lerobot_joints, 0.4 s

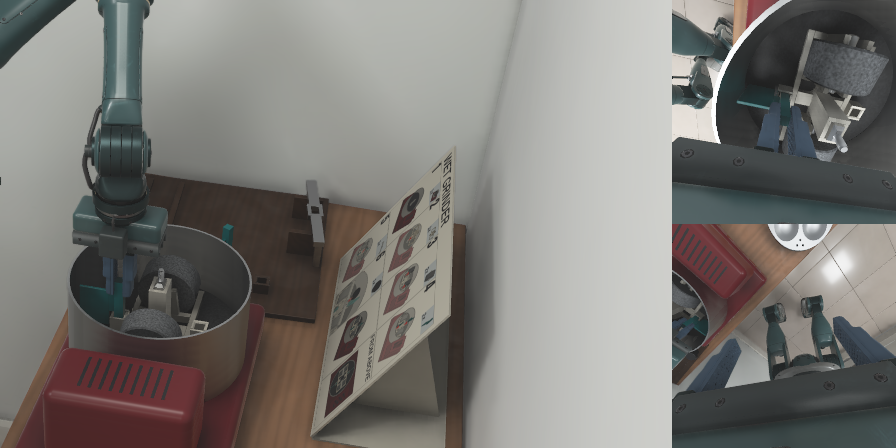R joints 122 11 -85 93 -57 100 -94, 347 19 1169, 0 -1 -100, 0 -100 1, 110. L joints -23 132 11 130 -67 54 166, 334 292 963, 0 0 -100, 87 50 0, 11. Torso joints 379. Base. Camera 1137 -524 1907, -42 70 -58, 80 58 12
{"right_j1.pos": 122.2, "right_j2.pos": 11.4, "right_j3.pos": -84.6, "right_j4.pos": 93.2, "right_j5.pos": -57.5, "right_j6.pos": 99.6, "right_j7.pos": -94.1, "right_grip.pos": 100, "left_j1.pos": -22.9, "left_j2.pos": 132.5, "left_j3.pos": 11.2, "left_j4.pos": 130.4, "left_j5.pos": -67.2, "left_j6.pos": 53.9, "left_j7.pos": 165.6, "left_grip.pos": 10, "t1.pos": 379.5, "forward.pos": 0.0, "left.pos": 0.0, "turn_left.pos": 0.0}

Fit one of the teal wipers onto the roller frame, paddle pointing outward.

{"right_j1.pos": 122.2, "right_j2.pos": 11.1, "right_j3.pos": -84.7, "right_j4.pos": 92.7, "right_j5.pos": -57.5, "right_j6.pos": 99.7, "right_j7.pos": -94.3, "right_grip.pos": 100, "left_j1.pos": -24.7, "left_j2.pos": 132.6, "left_j3.pos": 10.8, "left_j4.pos": 130.2, "left_j5.pos": -68.4, "left_j6.pos": 52.4, "left_j7.pos": 165.9, "left_grip.pos": 6, "t1.pos": 378.7, "forward.pos": -0.1, "left.pos": -0.1, "turn_left.pos": 0.0}
